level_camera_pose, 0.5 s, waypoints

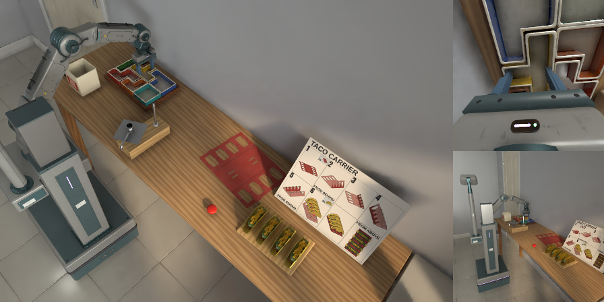R -320 1253 1434, 0 100 0, -68 0 -73, 70. Base. Camera 1300, 6 80 60, 100 -7 0
R420813609500600500432500427070 B500500500

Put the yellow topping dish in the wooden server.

R420814609499600501432500427060
